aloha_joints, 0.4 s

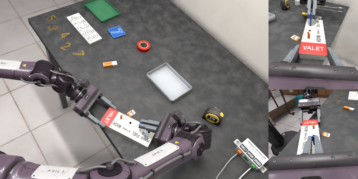R joints -26 107 -12 60 -1 101 -125, 418 -539 914, 13 89 -43, 99 -15 0, 7. L joints 81 -16 -94 59 -23 19 -108, 425 -399 873, -15 -90 -42, -99 17 0, 75. Torso joints 576. Camera 2 -552 1705, 57 9 -82, 30 -95 10
[1.406, -0.275, -1.638, 1.028, -0.403, 0.334, -1.881, 0.68, -0.449, 1.864, -0.214, 1.050, -0.020, 1.768, -2.175, 0.06, 0.576]

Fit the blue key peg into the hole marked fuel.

[1.401, -0.274, -1.639, 1.028, -0.398, 0.335, -1.885, 0.58, -0.564, 1.864, -0.119, 1.013, 0.005, 1.797, -2.173, 0.00, 0.576]
